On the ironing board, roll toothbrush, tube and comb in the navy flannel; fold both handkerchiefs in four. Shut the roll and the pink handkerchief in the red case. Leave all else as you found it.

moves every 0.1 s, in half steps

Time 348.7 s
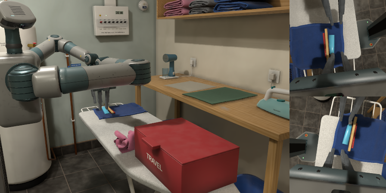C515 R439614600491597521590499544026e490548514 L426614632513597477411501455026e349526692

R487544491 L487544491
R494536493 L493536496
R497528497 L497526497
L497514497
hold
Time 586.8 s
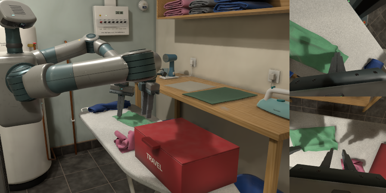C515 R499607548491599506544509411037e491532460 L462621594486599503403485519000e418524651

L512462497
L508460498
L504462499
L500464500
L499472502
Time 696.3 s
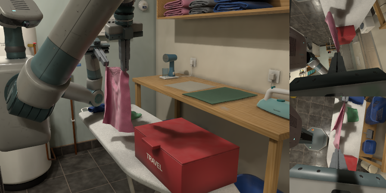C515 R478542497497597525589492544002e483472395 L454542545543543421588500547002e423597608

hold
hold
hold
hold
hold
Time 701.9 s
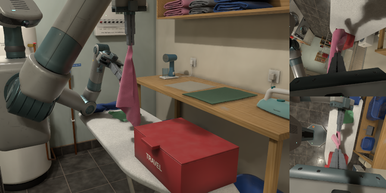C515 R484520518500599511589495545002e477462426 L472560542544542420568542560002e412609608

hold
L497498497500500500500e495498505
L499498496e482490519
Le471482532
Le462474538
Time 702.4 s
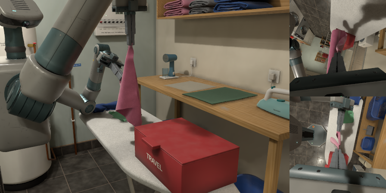C515 R484520517500599511589495545002e477463426 L472559541544542420568542560002e410608610

hold
hold
hold
hold
L499498496
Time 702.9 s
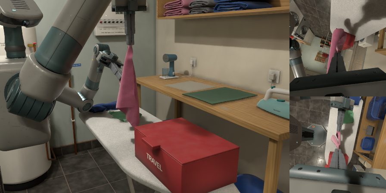C515 R484520518500599511589495545002e477462426 L472559542544542420568542560002e407606613

hold
hold
hold
hold
hold
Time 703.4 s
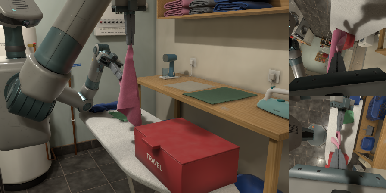C515 R483520518500599511589495545002e477462426 L472559542544542420568542560002e407605614

hold
hold
hold
hold
hold
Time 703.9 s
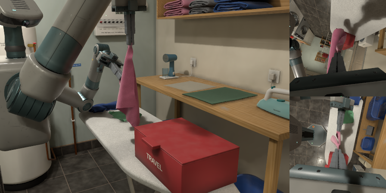C515 R483520518500599511589495545002e477462426 L472559542544542420568542560002e407605613

hold
hold
hold
hold
hold
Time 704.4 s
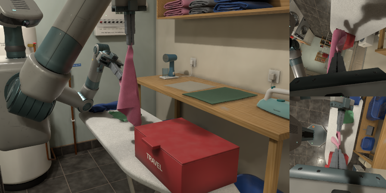C515 R483520518500599511589495545002e477462426 L472559542544542420568542560002e407605613

hold
hold
hold
hold
hold
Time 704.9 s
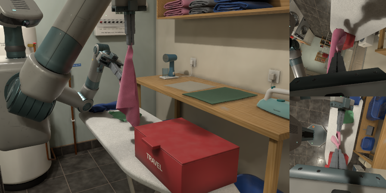C515 R483520518500599511589495545002e477462426 L472559541544542420568542560002e407605613

hold
hold
hold
hold
hold
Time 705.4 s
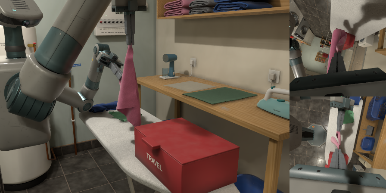C515 R483520518500599511589495545002e477462426 L472559542544542420568542560002e407605613

hold
hold
hold
hold
hold
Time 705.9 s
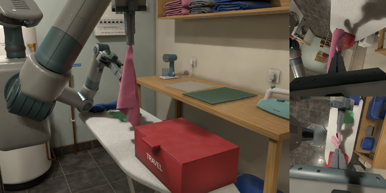C515 R483520518500599511589495545002e477462426 L472559542544542420568542560002e407605613

hold
hold
hold
hold
hold
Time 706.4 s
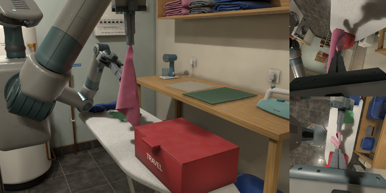C515 R483520518500599511589495545002e477462426 L472559542544542420568542560002e407605613

hold
hold
hold
hold
hold
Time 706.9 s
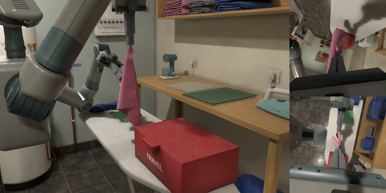C515 R483520518500599511589495545002e477462426 L472559542544542420568542560002e407605613

hold
hold
hold
hold
hold
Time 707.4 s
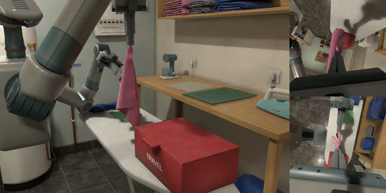C515 R483520518500599511589495545002e477462426 L472559542544542420568542560002e407605613

hold
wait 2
Le478484522
Le455464544
Le438446560
Le433438563
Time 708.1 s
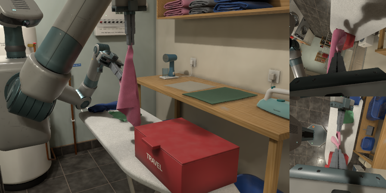C515 R484520518500599511589495545002e477462426 L472559541544542421568542560002e402601619

Le433432562
Le435428557
Le438424552
Le445426544
Le448424539
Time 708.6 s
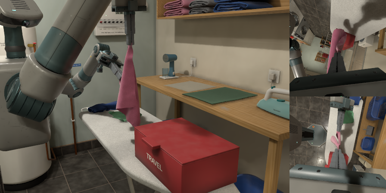C515 R483520518500599511589495545002e477462426 L472559541544542420568542560002e389587630

Le453428534
hold
hold
L500498498
hold
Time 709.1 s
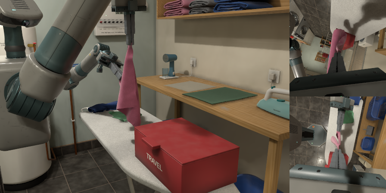C515 R483520518500599511589495545002e477462426 L472559542544541420568542560002e383577634

hold
hold
L499498496500500500523
Le499496502
hold
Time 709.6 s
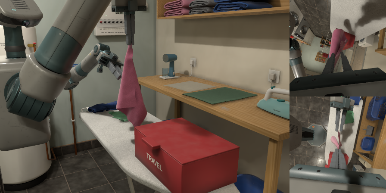C515 R483520518500599511589495545002e477462426 L472559542544541420568542560025e383577634

hold
L498498499
hold
hold
hold
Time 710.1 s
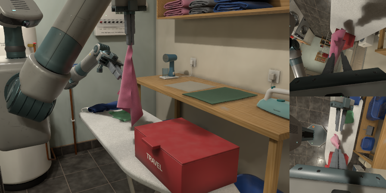C515 R483520518500599511589495545002e477462426 L472559542544541420568542560025e383576635

L499498496
hold
hold
L501498494
hold
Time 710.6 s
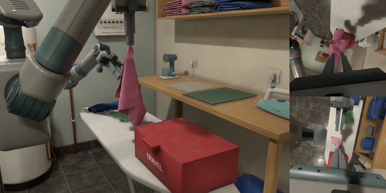C515 R483520518500599511589495545002e477462426 L472559542544541420568542560025e383577635

hold
hold
hold
hold
hold
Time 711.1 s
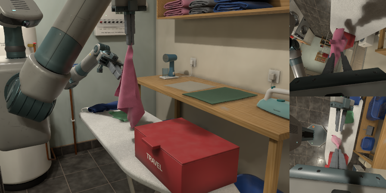C515 R483520518500599511589495545002e477462426 L472559541544541420568542560025e383577635

hold
L498498499499498504500
L496496501496496509500
L495496503493492514500
L494496508489490521503
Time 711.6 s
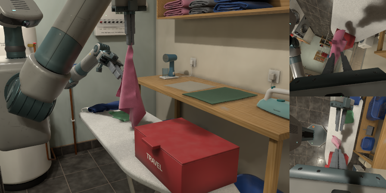C515 R483520518500599511589495545002e477462426 L472559542544542420564547560025e383576635

L492496510486486528500
L491496513483484533500
L491496513482484535500
L491496513480482538500
L491496513480482538500
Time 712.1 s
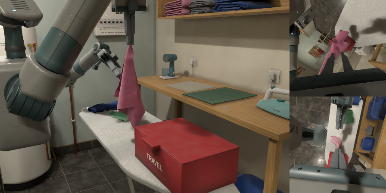C515 R483520518500599511589495545002e477462426 L470559545543542420545567559028e379574636

L491496513480482538500
L491496513480482538503
L491496513480482538500
L491498513480482538500e483486504
L490498511480484538500e479484507
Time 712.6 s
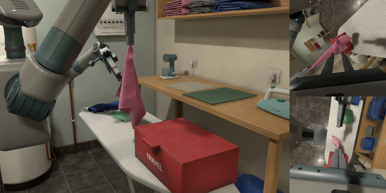C515 R483520518500599511589495545002e477462426 L469558548542542420518583553031e376571637

L492498510478484536500
L492498510478482536500
L492498510478482536500
L492500510478482536500
L492500510478482536500
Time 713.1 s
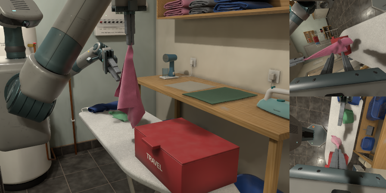C515 R483520518500599511589495545002e477462426 L467558551541540418490591540031e371569638

L494502510478482536500
L494502510478484536500
L494502508478484536500
L494502508479484534500
L495502505483486531500
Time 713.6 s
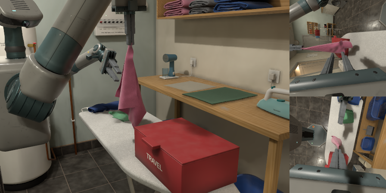C515 R483520518500599511589495545002e477462426 L466559553541538417464590523031e367568638

L497502505487488524500
L497500503490492517500
L498500500
L498500499497498505500
hold
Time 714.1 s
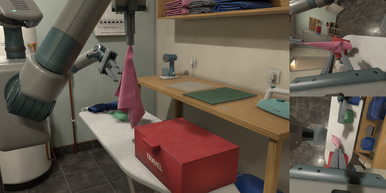C515 R483520518500599511589495545002e477462426 L466560554541537417454587517031e366567638

hold
hold
hold
hold
hold
L500498498499498504500
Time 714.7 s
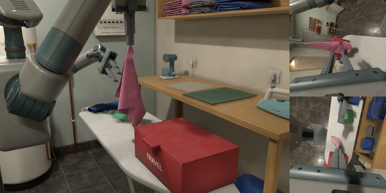C515 R483520518500599511589495545002e477462426 L466560554541537417454587517031e365567638

L500498498496496509500
L498500499492492516500
L498500499487490522500
L498502500482488529500e492490502
L498502500479486534500
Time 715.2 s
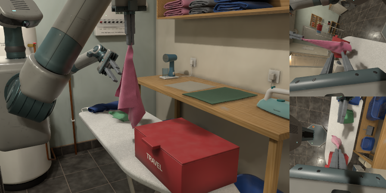C515 R483520518500599511589495545002e477462426 L466560554541537417444582509031e365566639

L497502503478484538500
L496504501479484540500
L497504503479484540500
L497504503479484540500
L499504502477484541500
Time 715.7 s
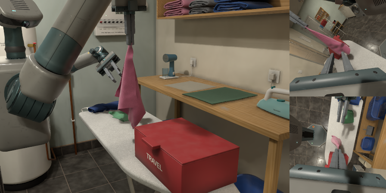C515 R483520518500599511589495545002e477463426 L465561555540535416424564491031e362564639

L498502500477482541500
L498502500477482541500
L496502501478484538500
L496504501478484538500
L497504503479484540500
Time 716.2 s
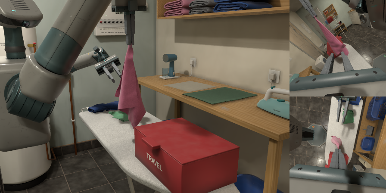C515 R483520518500599511589495545002e477463426 L465562556541533415412538473031e360564639

L499504502477482541500
L499504502479484540500
L499502502480484536500
L498502500483486531500
L498502500486490526500
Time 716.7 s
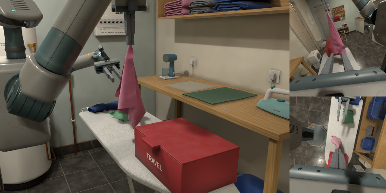C515 R483520518500599511589495545002e477463426 L465563557542532415409510459031e358562639

L498500499488492519500
hold
L498498499
hold
hold
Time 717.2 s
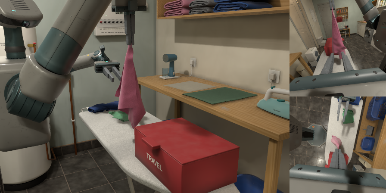C515 R483520518500599511589495545002e477463426 L465563558542531415410500456031e357562639

hold
R499498496500504500500 L501498496
R499498496500508500500 L503500495500498500500
R499498496500514500500 L504500493e504494501
R499498496500520500500 L506502492502496501497
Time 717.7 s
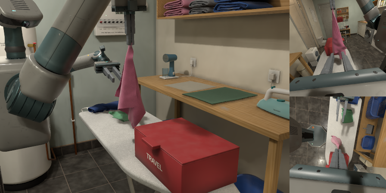C515 R484520518501599511591495541002e477462426 L465564557543531415411500455031e358562639

R499498496502526500500 L508502490502494501497
R499498496502532500500 L508502490502492501500
R498498499502534500500 L510502489500492500500
R498498499500536500500 L510504489500492500500
R500498498500536500500 L512504489500494500500
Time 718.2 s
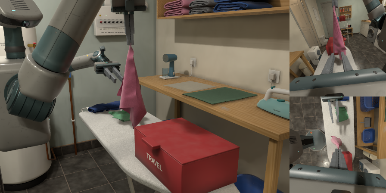C515 R483520518503599511597495522002e473460426 L467564556546532417413499451028e358561639

R500498498500536500500 L512504489502494500500
R501498496500536500500e489490507 L512502489502492500500
R499500496500536500500e499496506 L511502487502492500500
R499498496500536500500e508502506 L509504487502492501500
R499498496500536500500 L510504489500492502497
